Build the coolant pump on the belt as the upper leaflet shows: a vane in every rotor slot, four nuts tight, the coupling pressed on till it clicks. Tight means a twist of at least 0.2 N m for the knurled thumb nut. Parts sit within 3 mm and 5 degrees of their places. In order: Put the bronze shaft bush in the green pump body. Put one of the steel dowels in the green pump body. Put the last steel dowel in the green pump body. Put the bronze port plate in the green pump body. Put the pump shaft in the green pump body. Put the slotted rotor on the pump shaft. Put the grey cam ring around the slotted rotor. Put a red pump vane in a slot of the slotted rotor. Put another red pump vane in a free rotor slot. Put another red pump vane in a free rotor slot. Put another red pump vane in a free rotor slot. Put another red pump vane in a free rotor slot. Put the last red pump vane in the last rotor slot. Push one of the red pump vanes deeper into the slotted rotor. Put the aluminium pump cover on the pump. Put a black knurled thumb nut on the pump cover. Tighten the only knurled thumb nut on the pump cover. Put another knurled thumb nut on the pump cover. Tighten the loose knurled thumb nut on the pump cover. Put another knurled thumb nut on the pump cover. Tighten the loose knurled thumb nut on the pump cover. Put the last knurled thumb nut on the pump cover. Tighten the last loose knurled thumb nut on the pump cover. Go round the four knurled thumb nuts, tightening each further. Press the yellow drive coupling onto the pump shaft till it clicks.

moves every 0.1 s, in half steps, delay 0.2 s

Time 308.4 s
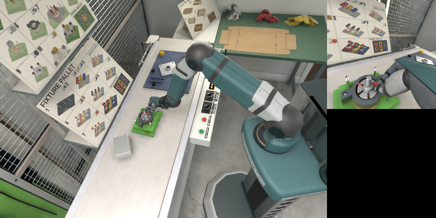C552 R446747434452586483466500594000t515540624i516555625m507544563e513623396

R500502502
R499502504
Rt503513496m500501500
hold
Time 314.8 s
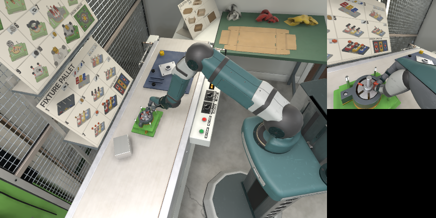C552 R446747434452586483466500594000t515541624i517556625m507545563e513624396

R500502502
R499502504
hold
hold
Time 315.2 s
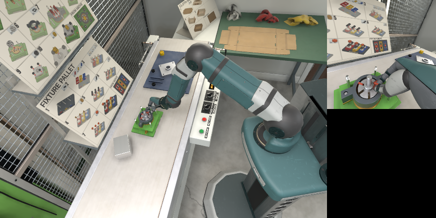C552 R446748433452586483466500594000t515541624i517556625m507545563e513624396

R500502498
R501502496
Rt503512496
hold
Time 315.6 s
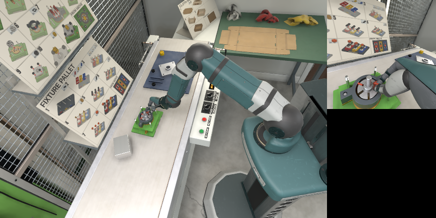C552 R446748434452586483466500594000t515541624i517556625m507545563e513624396

R500502502
R497502503
hold
hold
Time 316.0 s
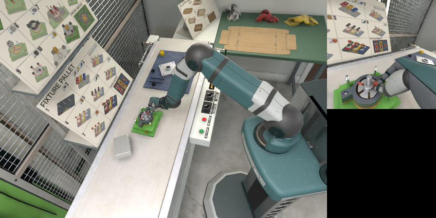C552 R446748434452586483466500594000t516541624i517555625m507545563e513624396

R500504500
R500504498
hold
R500506500
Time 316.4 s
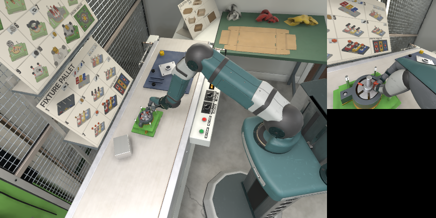C552 R446748434452586483466500594000t516541624i517555625m507545563e513624396

hold
hold
R500498500
R500492500
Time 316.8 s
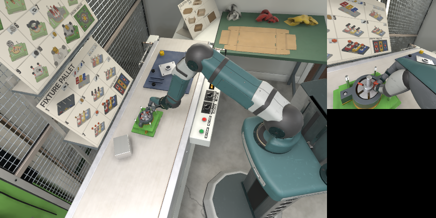C552 R446748434452586483466500594000t516541624i517555625m507545563e513624396

R500492500
hold
hold
R498498500
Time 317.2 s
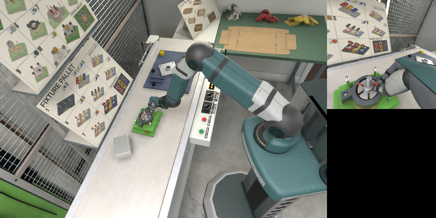C552 R446747434452586483466500594000t516541625i517555625m507545563e513623395

hold
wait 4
R500502500
R502506499
R502506499
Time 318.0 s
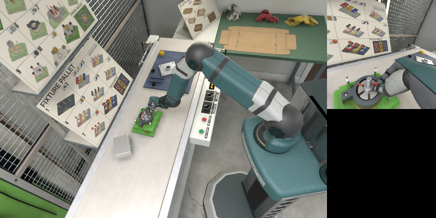C552 R446747433452586483466500594000t516541625i517555625m507545563e513623395

R502506499
hold
hold
hold
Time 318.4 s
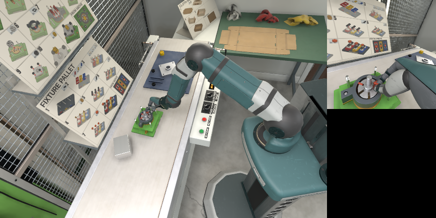C552 R446748433452586483466500594000t516541625i517555625m507545563e513624396

R500502502
hold
R500502502
R500502500
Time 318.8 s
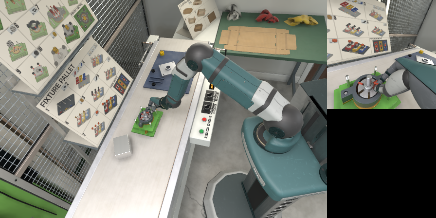C552 R446748433452586483466500594000t516541625i517555625m507545563e513624396

R501502496
hold
R500502500
R499502504
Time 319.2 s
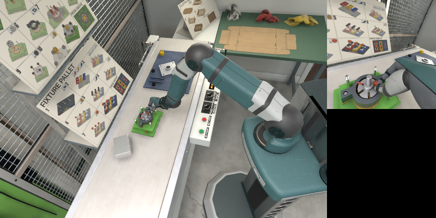C552 R446748433452586483466500594000t516541625i517555625m507545563e513624396

R499502504
hold
hold
R500504500
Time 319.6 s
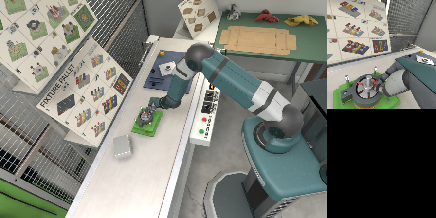C552 R446748434452586483466500594000t516541625i517555625m507545563e513624396

hold
R500504498
R500506500
R500506500
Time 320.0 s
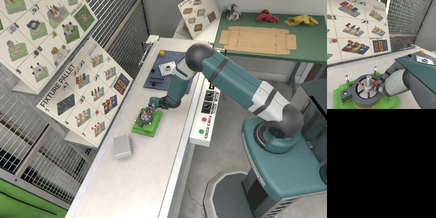C552 R446748433452586483466500594000t516541625i517555625m507545563e513624396

hold
hold
R500498500
R500492500
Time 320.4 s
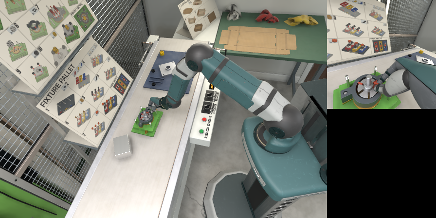C552 R446748433452586483466500594000t516541625i517555625m507545563e513624396

R500492500
R500494500
hold
hold
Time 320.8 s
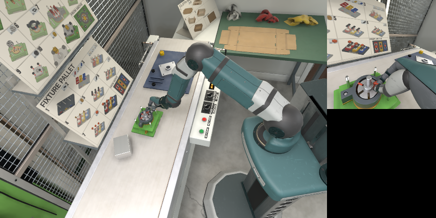C552 R446747433452586483466500594000t516541625i517555625m507545563e513623395

R498502501
R497504503
R500506502
hold
hold
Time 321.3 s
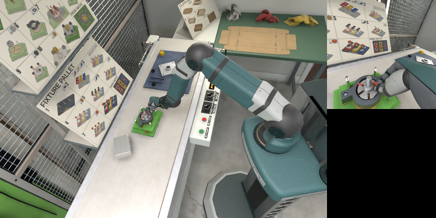C552 R446747434452586483466500594000t516541625i517555625m507545563e513624396

R500502500
R500502502
hold
R500502502
hold
R500502498
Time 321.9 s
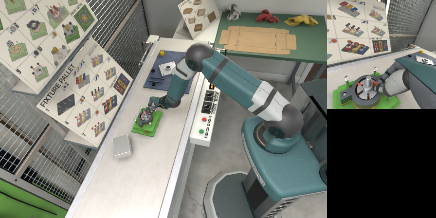C552 R446748434452586483466500594000t516541625i517555625m507545563e513624396

R501502496
hold
hold
R500502502
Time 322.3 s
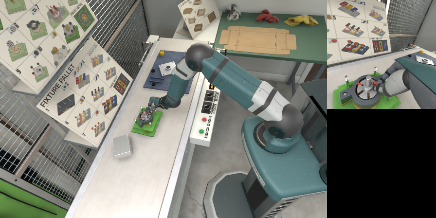C552 R446748434452586483466500594000t516541625i517555625m507545563e513624396

R499502504
R499502504
hold
R500504500
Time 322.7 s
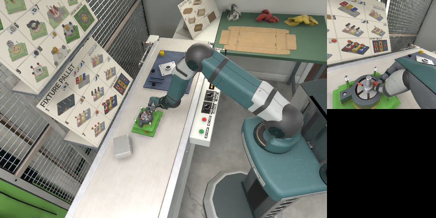C552 R446748434452586483466500594000t516541625i517555625m507545563e513624396

R500504498t500513495
hold
R500506500
hold
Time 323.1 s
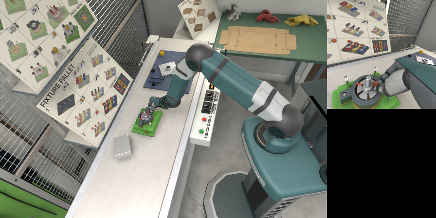C552 R446748434452586483466500594000t516541625i517555625m507545563e513624396

hold
R500498500
R500492500
R500492500
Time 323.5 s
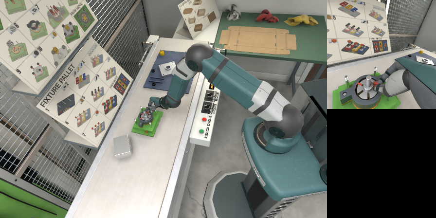C552 R446748434452586483466500594000t516541624i517555625m507545563e513624396

R500494500
hold
hold
R500502498
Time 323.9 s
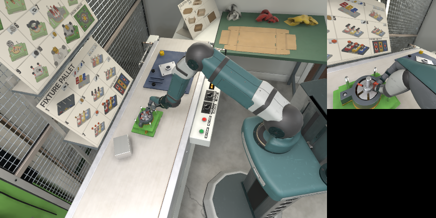C552 R446747434452586483466500594000t515541624i517556625m507545563e513623396

R501504496
R501504496t502512496
R499504496
R500504498
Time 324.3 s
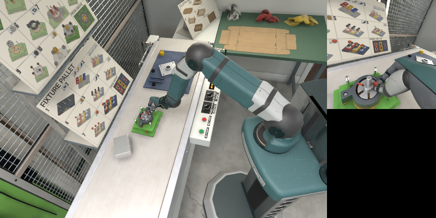C552 R446747433452586483466500594000t515541624i517556625m507545563e513623395

R500502500
R500500502
R499500504
hold
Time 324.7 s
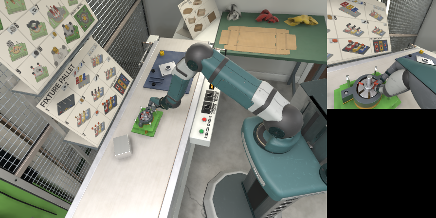C552 R446748433452586483466500594000t515541624i517556625m507545563e513624395

R500502502
R500502498
R501502496
hold
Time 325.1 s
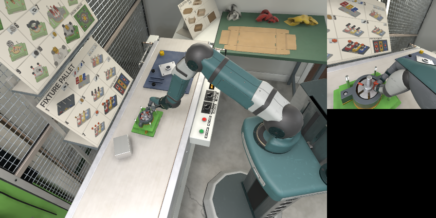C552 R446748433452586483466500594000t515541624i517556625m507545563e513624396

hold
R500502502
R499502504
hold
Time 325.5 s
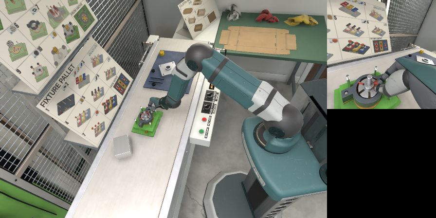C552 R446748433452586483466500594000t515541624i517556625m507545563e513624396

hold
hold
R500504500
hold
R500504500
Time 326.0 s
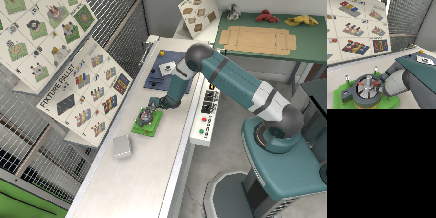C552 R446748433452586483466500594000t516541624i517556625m507545563e513624396

hold
R498504500
hold
hold
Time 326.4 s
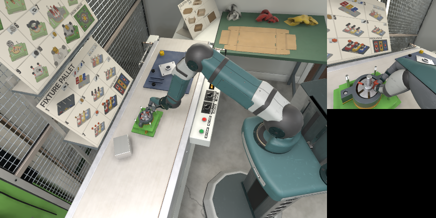C552 R446748433452586483466500594000t516541624i517556625m507545563e513624396

R498496500
R498490500
R500490500
hold
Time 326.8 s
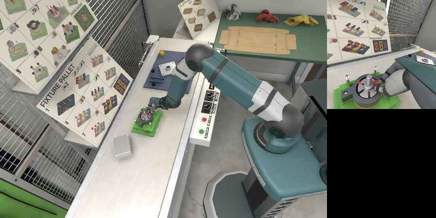C552 R446748433452586483466500594000t515541624i517556625m507545563e513623395

hold
hold
R500504502
R499508504
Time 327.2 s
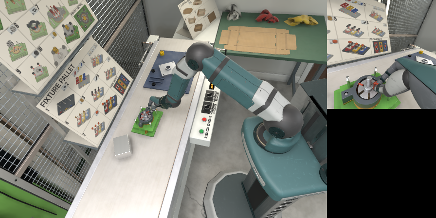C552 R446747433452586483466500594000t515541624i517556625m507545563e513623395

R501510502
hold
R502504499
hold
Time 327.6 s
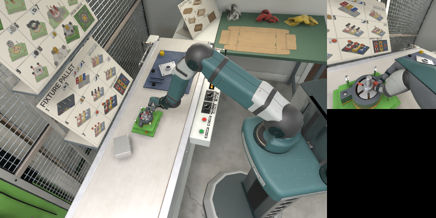C552 R446748434452586483466500594000t516541624i517556625m507545563e513624396

R500504502
hold
R500504502
hold
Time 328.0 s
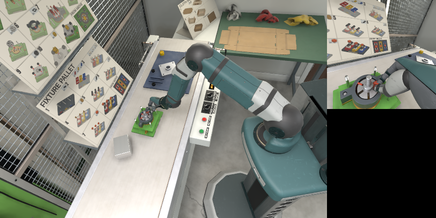C552 R446748434452586483466500594000t516541624i517556625m507545563e513624396

R500506498
R501506496
hold
hold
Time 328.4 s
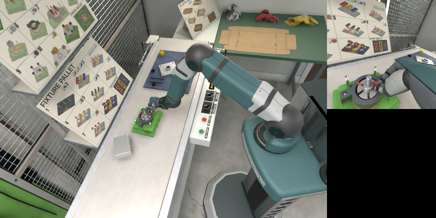C552 R446748434452586483466500594000t516541624i517556625m507545563e513624396

R500506502
R499506504
hold
hold
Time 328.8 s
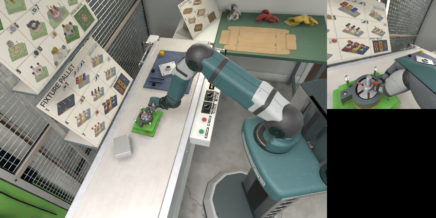C552 R446748434452586483466500594000t516541624i517555625m507545563e513624396

hold
R500508498
hold
hold
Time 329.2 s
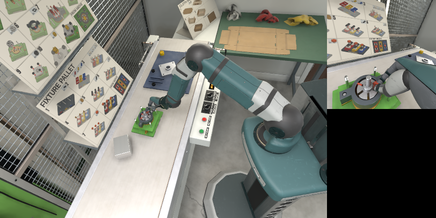C552 R446748434452586483466500594000t516541624i517555625m507545563e513624396

hold
R500502500
R500496498
R500494500
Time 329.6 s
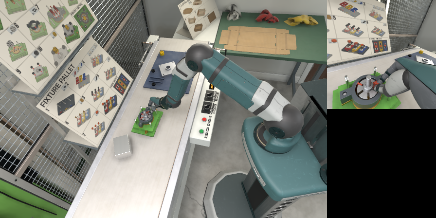C552 R446748434452586483466500594000t516541624i517556625m507545563e513624396

R500496500
hold
hold
R500500498
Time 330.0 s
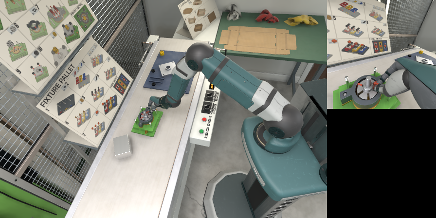C552 R446747434452586483466500594000t515541624i517556625m507545563e513623396

R503502497
R503502497
R503504497
hold
R500502500
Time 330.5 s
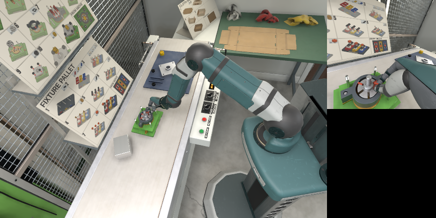C552 R447748433452586483466500594000t515541624i517556625m507545563e513623396

hold
R499500504
hold
hold
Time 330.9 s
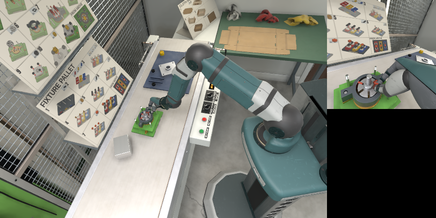C552 R447748433452586483466500594000t515541624i517556625m507545563e513624396

R500502498
R501502496
hold
hold
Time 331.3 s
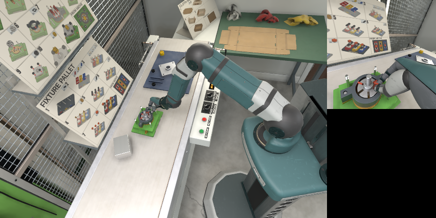C552 R447748433452586483466500594000t515541624i517556625m507545563e513624396

R500500502
R499500506
hold
R500500500
